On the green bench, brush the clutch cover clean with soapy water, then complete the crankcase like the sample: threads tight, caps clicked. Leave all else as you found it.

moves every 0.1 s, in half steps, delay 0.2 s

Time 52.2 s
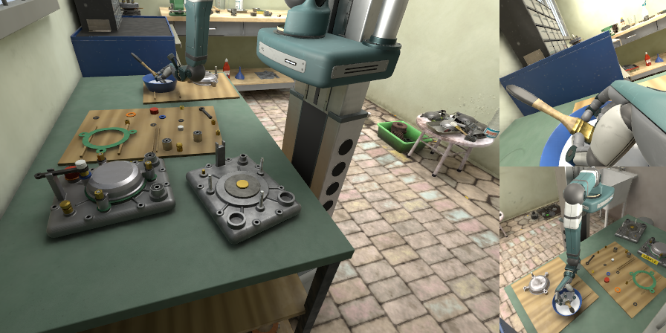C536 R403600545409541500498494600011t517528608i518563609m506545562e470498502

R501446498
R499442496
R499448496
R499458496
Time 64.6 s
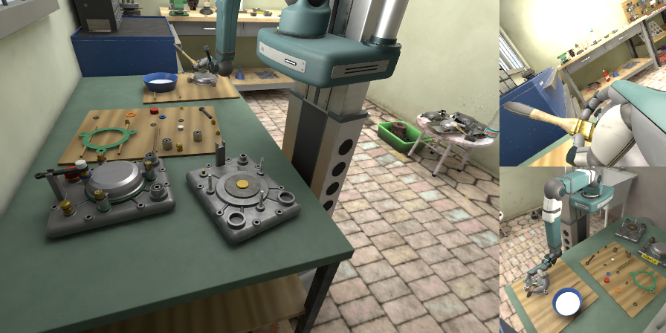C536 R440595578410530531531497595011t516527608i520562608m506545562e489497519

R529500489500504500500
R528500480
R516498478
R504484484
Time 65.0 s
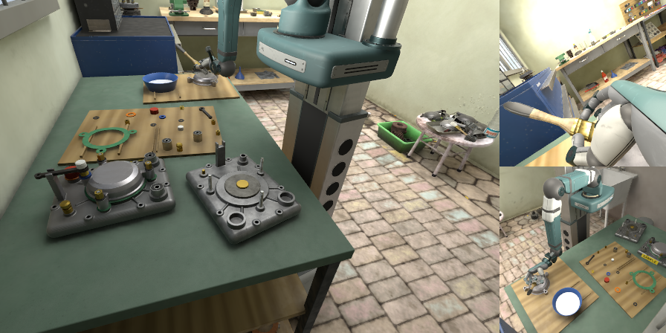C536 R444595577410530532533497594011t516527608i520562608m506545562e490496520

R498468495
R487450506502498501500
R481440512
R475442516500498500500
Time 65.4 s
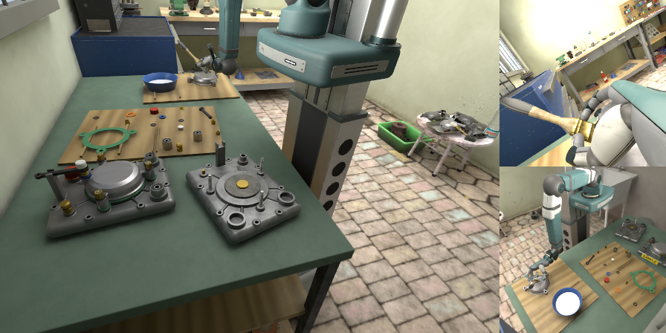C536 R445591575410530532532497595011t516527608i520562608m506545562e491493519

R475452516t503511493i500486493
R483470511500498500500
hold
hold
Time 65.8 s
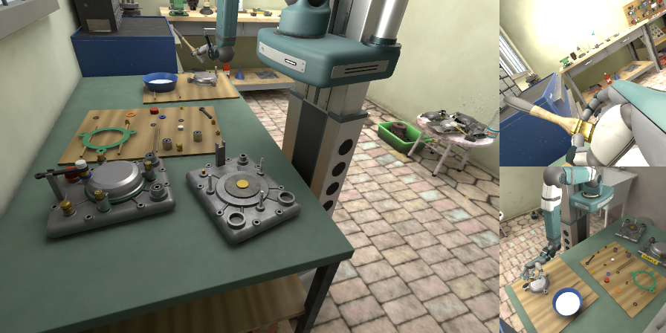C536 R440580578410530531531497595011t517527608i518563608m506545562e491483517

hold
R497510490499498496500
R493518478500494489500
R487520453499488474500
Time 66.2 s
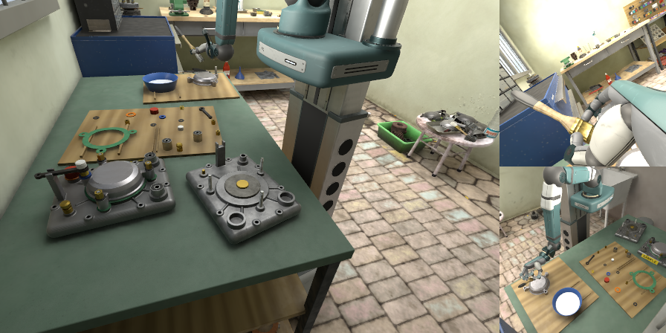C536 R439579578410530530531497595012t518527608i518563609m506545562e491482516

R481518427500480460500
R480518408499474451500
R480520403499470449500
R482522402501466449500
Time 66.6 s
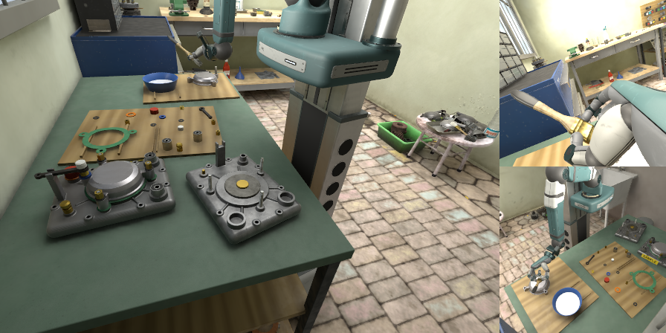C536 R437584566415549521519492598012t518527608i518563609m506545562e489479513

R485524401501464451500
R488522398502462454500
R490522399501460456500
R494522400500460458500
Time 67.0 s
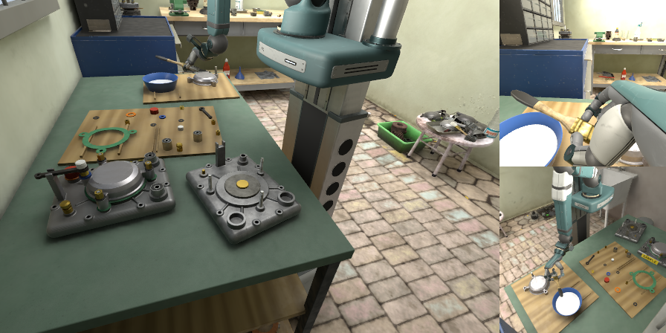C536 R435590546435576503492489599012t518527608i518563609m506545562e485470506

R497520408501460462500t499511493
R498514429502468471500
R498508453500478481500
R498504476499490491500
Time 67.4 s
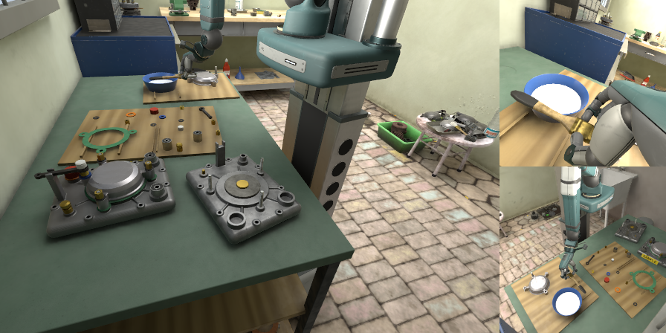C536 R435595526460591490463494593011t518527608i518563609m506545562e481464497

hold
hold
hold
R497510501
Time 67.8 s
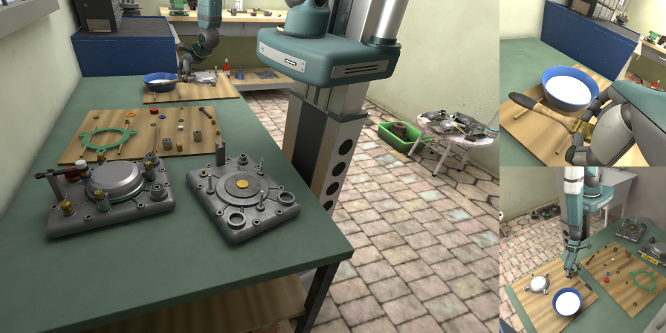C536 R435596522467593488456496590011t517527608i518563609m506545562e480462495

R495522502497502501500
R495538502
R497548501
R500546500
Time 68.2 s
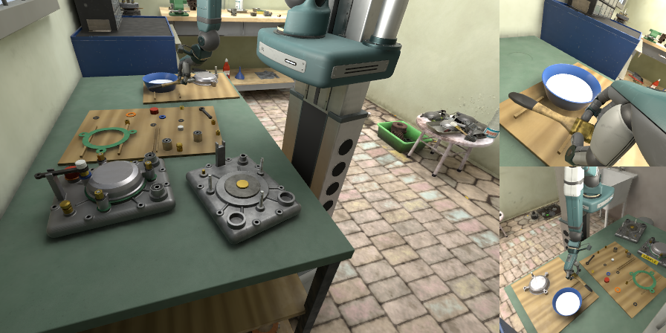C536 R434599522466593487457497590011t517527608i518563609m506545562e479464495

R500538500
R502526501
R502516501
R502508501
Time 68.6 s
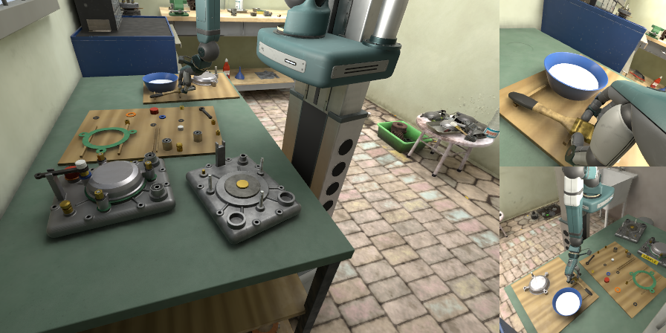C536 R434608522466593487457497590011t517527608i518563609m506545562e475473498

hold
hold
hold
Rt500506497i502493497
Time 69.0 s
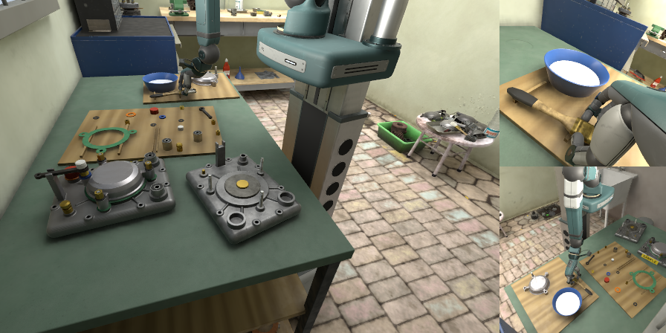C536 R434610522466593487457497590011t517528608i518563609m506545562e475475499

Rt500499500i500499500
Rt500498500i500502500
Rt500495501i499504500
Rt499491500i498512499m500499503
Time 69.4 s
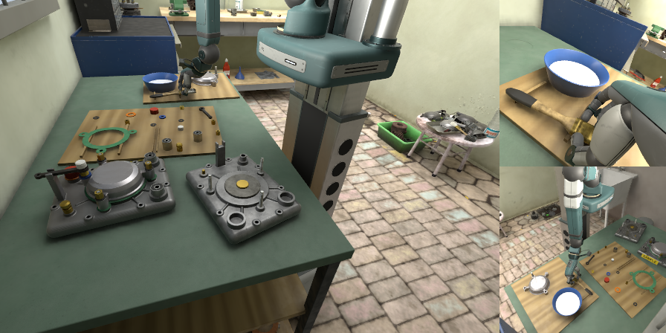C536 R434610522466593487457497590012t517527608i518563609m506545562e475475499

Rt499494500i499510499m500499507
Rt499498498i499506499m500498507
Rm500499507
Rm500500505
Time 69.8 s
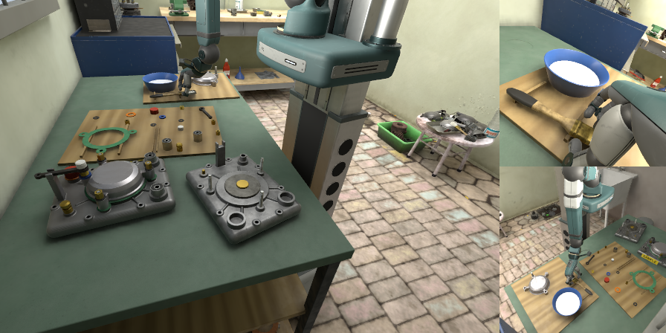C536 R434609522466593487457497590024t516519608i516573608m506544567e475475499

Rm500501504
hold
hold
R500492500
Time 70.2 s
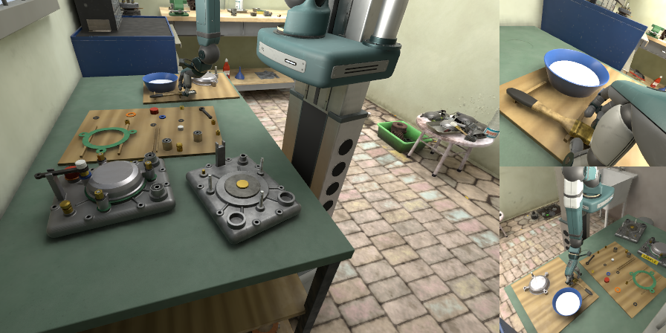C536 R434609522466593487457497590024t516520607i516574608m506543573e475475499

R500480500
R500462500
R500444500
R500438500
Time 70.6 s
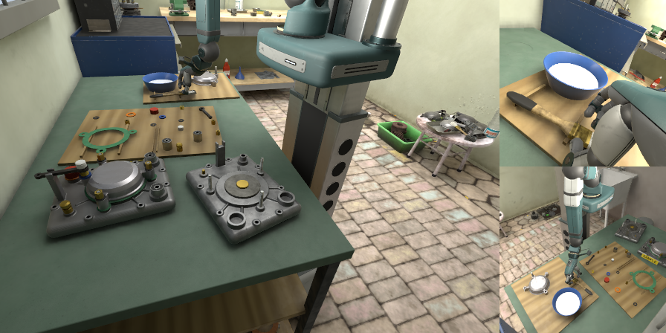C536 R434607522466593487457497590024t516520607i516574608m506544574e475473498

R501448498
R500466500
R498484499
hold
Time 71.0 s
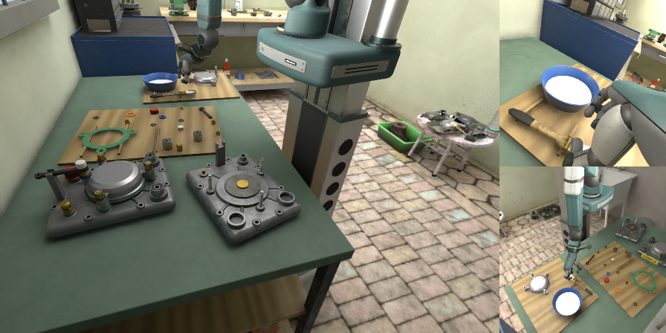C536 R435596522466593487457497590024t516520607i516574608m506544574e480463495

hold
hold
R500484500
R499464502
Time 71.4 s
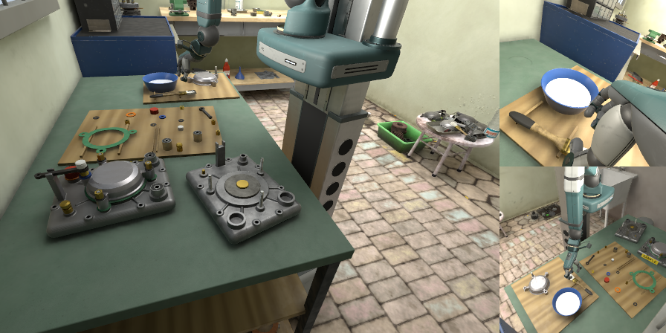C536 R434594522466593487457497590024t516520607i516574608m506544574e480461494

R501432503
R506410506501500496500
R521410525502496488500
R534424542504494482500
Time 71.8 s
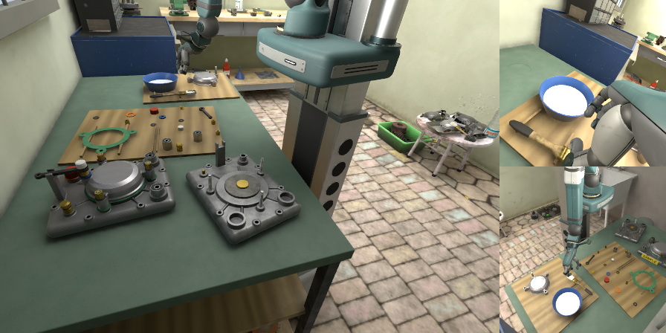C536 R435585523466593487457497590024t516520607i516574608m506544574e484455491

R536450543504494482500
R526470533503496486500
R515488518501498492500
hold
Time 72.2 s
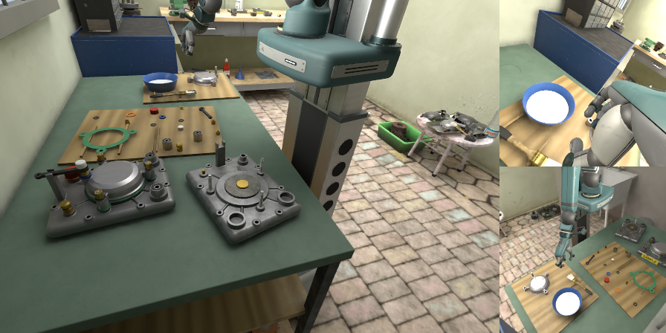C536 R441571530477597489454500589024t516520607i516574608m506544574e496442486

hold
hold
hold
hold
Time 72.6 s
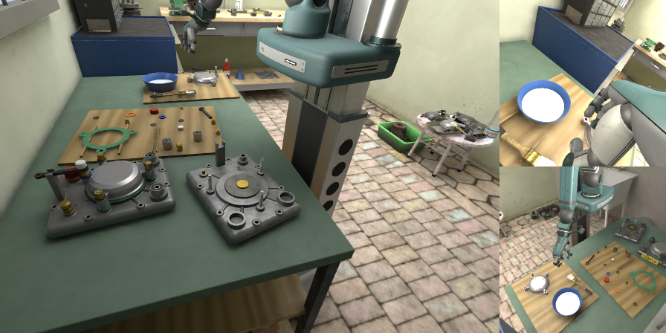C536 R442570531479597489454501589024t516520607i516574608m506544574e498441486

R495500485500496500500
R487500466500492500500
R478500437500484500500
R470500413500480500500
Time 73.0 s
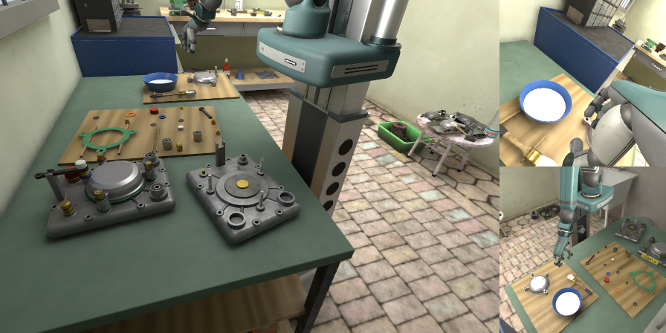C536 R442570529479597488452501588024t516520607i516574608m506544574e497441486

R465500396500476500500
R463500391500474500500
R461500390500472500500
R462500388500472500500
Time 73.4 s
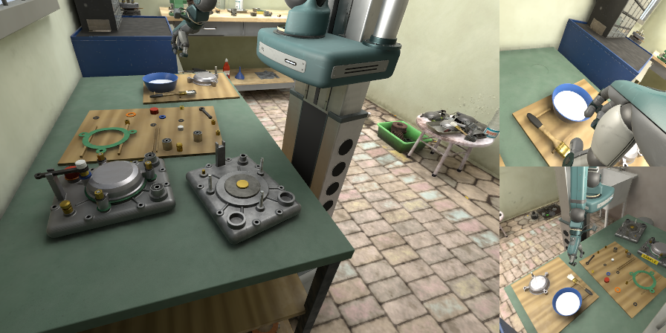C536 R436570512482597486440500580024t516520607i516574608m506544574e495439479

R469500387498474499500
R477500386498474499500
R487500383500472500500
R496500382499472502500
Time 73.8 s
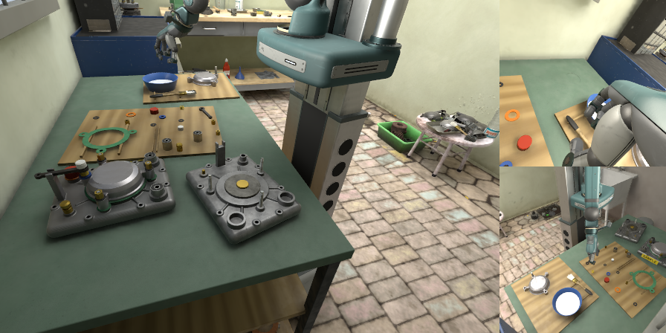C536 R429570490485597482426501567024t516520607i516574608m506544574e491438470

R502500382499472502500
R504500382498472499500
R505500385498472499500
R505500391498472499500
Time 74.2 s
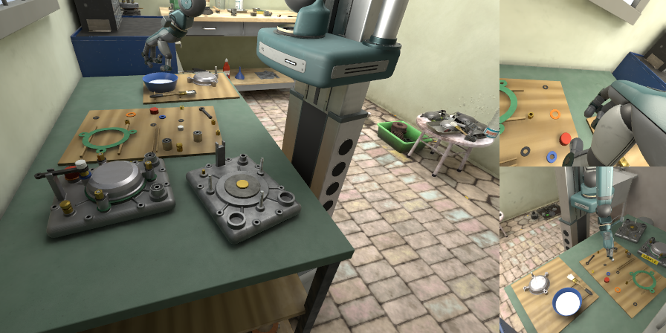C536 R429571467488597480414500551024t516520607i516574608m506544574e489437461

R504500412500478500500
R503500439500484500500
R501500467
hold
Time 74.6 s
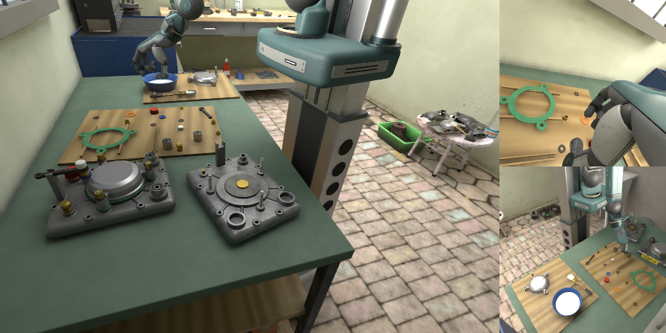C536 R430571448492597479406500535024t516520607i516574608m506544574e489436452

hold
hold
R492510493497502501500t501505500i501495500
R484524486495502502500
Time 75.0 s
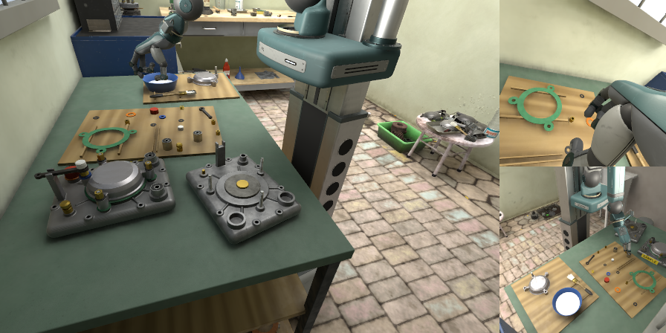C536 R430571445493597478405500533024t516520607i516574608m506544574e489436450

R473546473492502504500i501495500
R464562464490502505500t500501499i500499499
R457574455487504506500t500504498i500495498m500500498
R453576453487504506500t500499500i500498500m500500501
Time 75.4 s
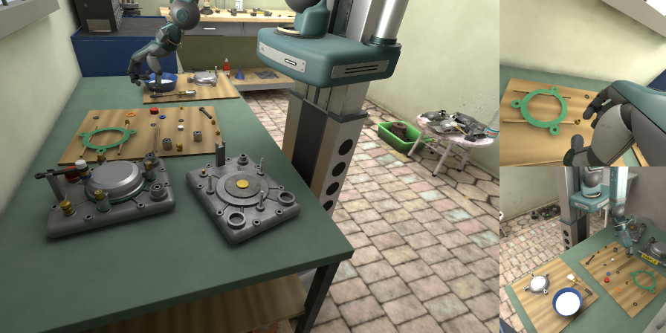C536 R426577441491596474406500534016t517525607i517569608m506544574e483440449

R455574454487504506500t500503499i501494498m500500498
R458570457488504504500t500499501i499502501m500500501
R469554468490504503500
R480534478493502502500i499504501
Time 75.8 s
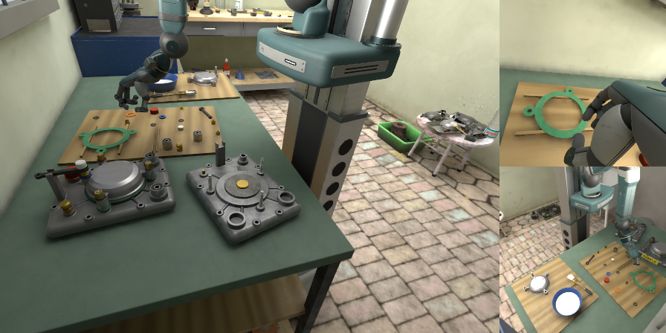C536 R417592432487593466407500537012t517527605i518564606m506544573e468456444

R491514490497502503500
hold
R500500500
R500500500500500500500
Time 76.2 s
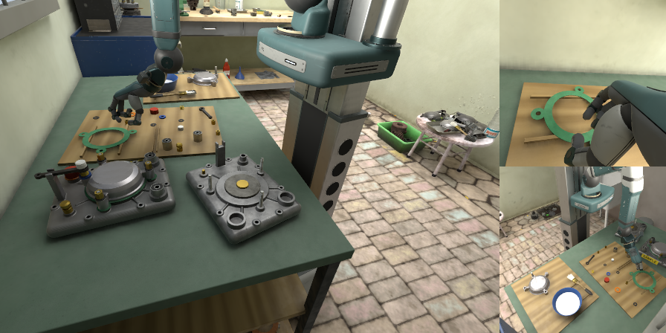C536 R413599428485592463408500538015t517526606i517568607m506544574e462465441

R500502500
R495510496499498502500
R493520491
R487534483501496504500
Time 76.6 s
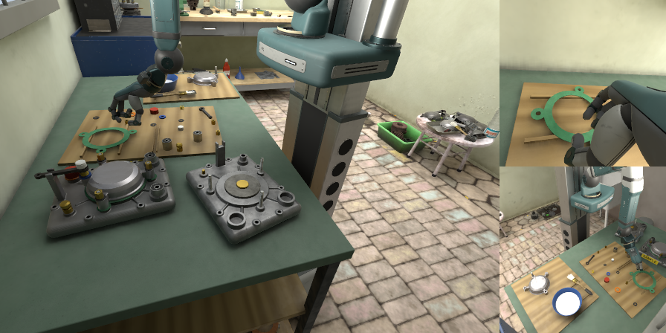C536 R413599428485591463408500538015t517526606i517568607m506544574e462465441

R484546479500496506500
R487546483500496506500
R491538488
R495528496
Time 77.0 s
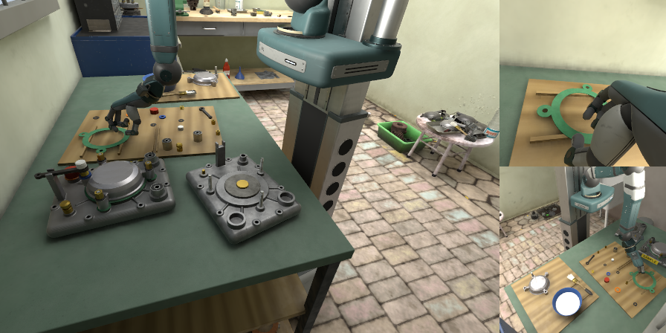C536 R410607424483591462407497536015t517526606i517568607m506544574e458472439

R500522500499500502500
R500512500
hold
hold
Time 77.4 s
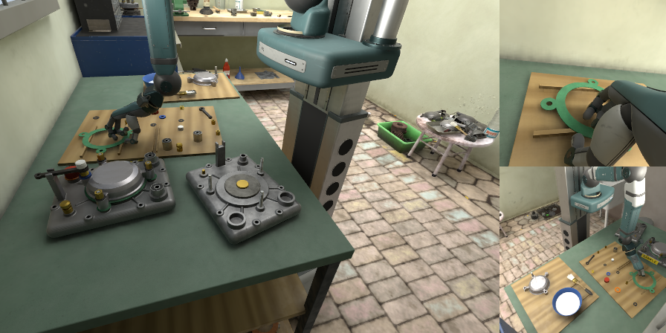C536 R409612423481591462406496535015t517526606i517568607m506544574e456479438

hold
hold
Rt501505500i501495500
hold
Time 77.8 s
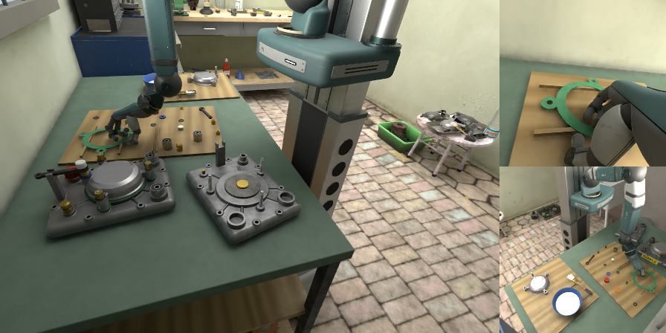C536 R409612423481590462406495535015t517526606i517568607m506544574e455480437

hold
Ri500495500
Rt500501500
Rt500501500i500496500
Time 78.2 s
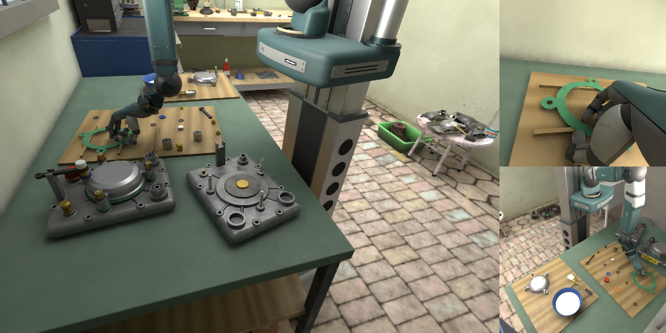C536 R409612423481590462406495535008t518530606i518564607m506544574e455480437

Rt500503500i501495500
Rt500504500
Ri500498500
Rt500500499i500499499
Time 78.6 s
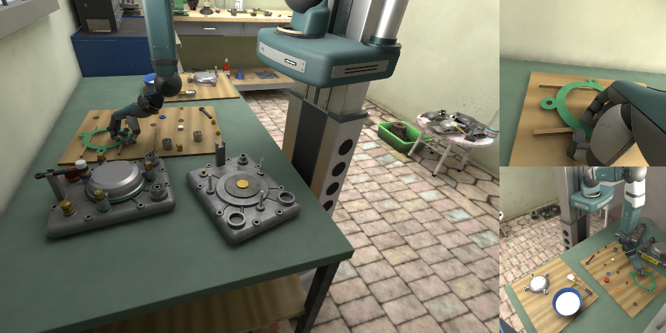C536 R409612423481590462406495535004t518532606i518559608m506544574e455480437

Rt500502498i500497498m500500498
Rm500500497
R500500500t500503499m500500497
R500494500t500503499i500496499m500500497
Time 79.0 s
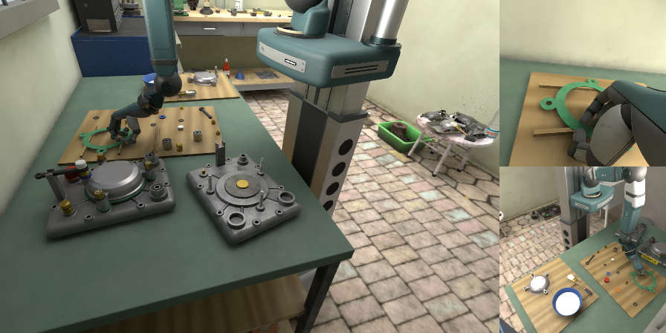C536 R409612423481590462406495535003t518533606i518558607m506544573e455480437

R500488500t500504498i501495498m500500497
R500476500t500503499i500496499m500500497
R500468500t500502499i500497499m500500497
R500460500
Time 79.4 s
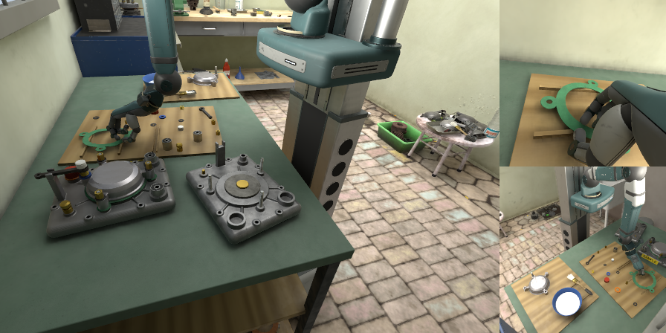C536 R409611423481590462406495535002t518533606i518558608m507544569e456479438

R500456500
R500456500i501497498
R500464500
R500480500
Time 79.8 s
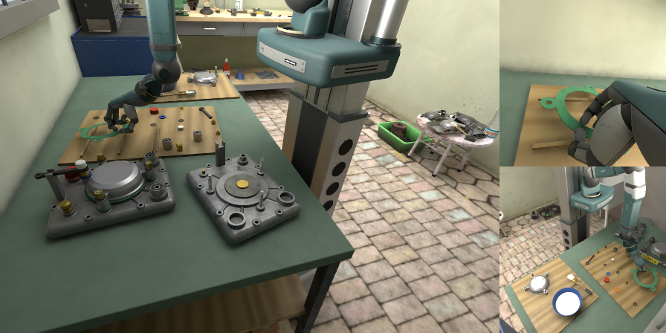C536 R409602423481590462406495535002t518533606i518558608m507544567e459471438

hold
hold
R500482500
R501460498
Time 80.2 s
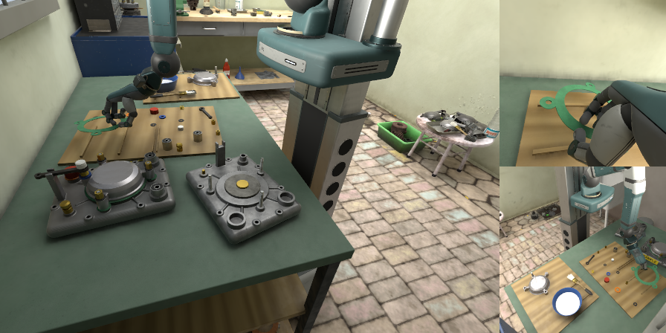C536 R409599423481590462406495535002t518533606i519558608m507544567e461467438

R501430496
R506412489501498498500
R520422463501492498500
R536446430498484499500
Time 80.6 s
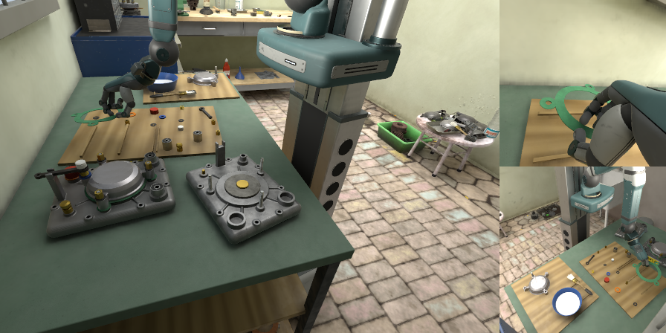C536 R409588423481590462406495535002t518533606i519558608m507544567e465460439

R547472406498480499500
R549488399497478497500i500496498
R552494396497476497500t500503498m500500499
R554494396496476499500i501495497m500501498
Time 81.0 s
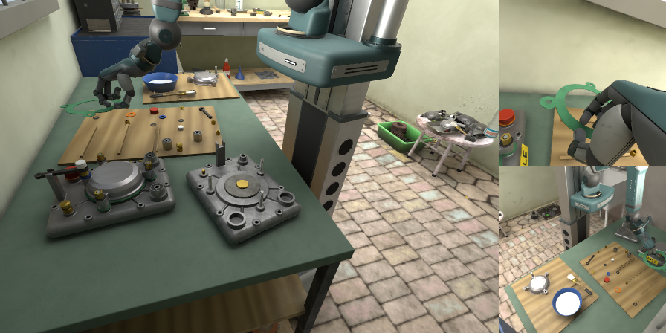C536 R417578409486590459403496524002t518533606i519558608m507544567e475449434

R560494398496476499500t500504498m500501498
R565494402497476497500t500505498i501494496m500501498
R574494407497476497500m500500498
R578494413497476497500
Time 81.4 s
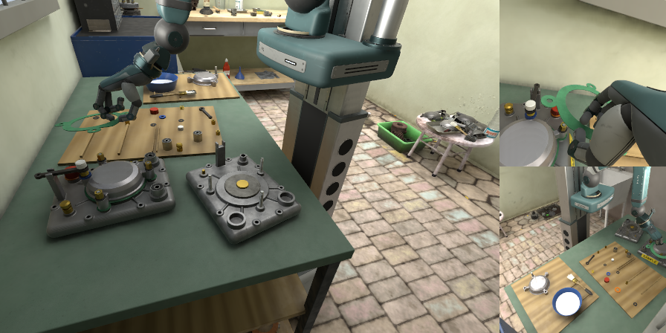C536 R429577388495590456400498508003t518534606i519558608m507545565e480447424

R583494417497476497500m500500499
R585494418497476497500
R586494420497476497500
R589494424497476497500
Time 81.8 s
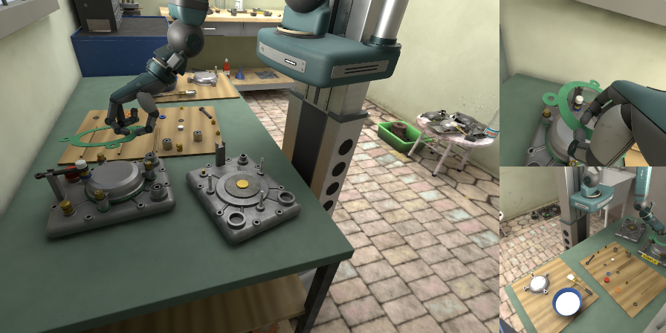C536 R445576371504589455400500491003t518533607i518558608m507545563e487446415

R595492430497476497500
R601492439499474497500
R604492446499474496500
R606494449499476496500
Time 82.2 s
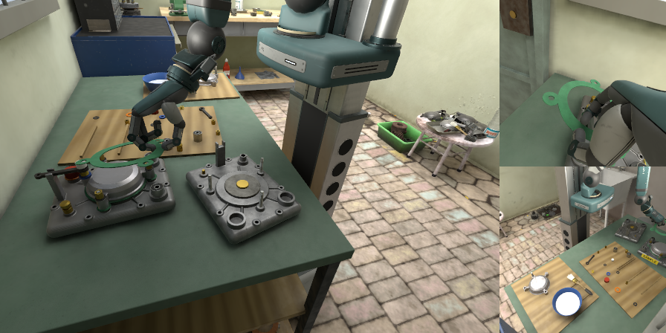C536 R463575357513588455403501474003t518533607i518558608m507545563e496444407

R605494451498476495500
R600494453497476497500
R579494465499480497500
R553496477499488497500
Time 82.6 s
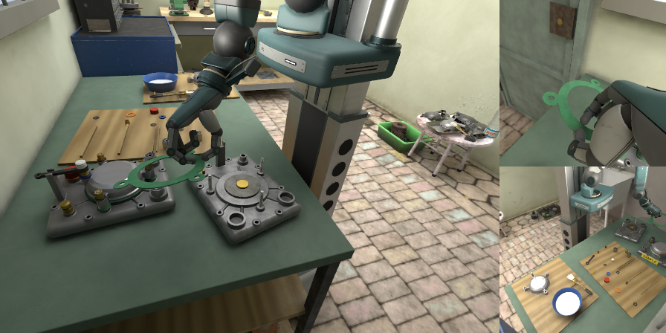C536 R484573347523588458409503458003t518533607i518557608m507545563e506442402

R528498487499494497500
Rt500504498i501496498
Rt500502499i500497499m500500501
Rm500500502
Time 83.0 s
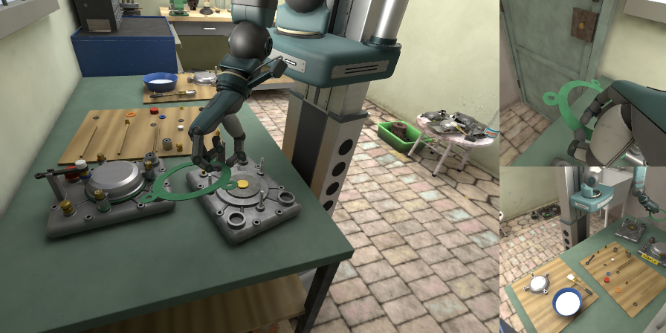C536 R493573343527587459413504451003t518533607i518557608m507545563e511442399

Rm500499503
hold
R502500501
hold
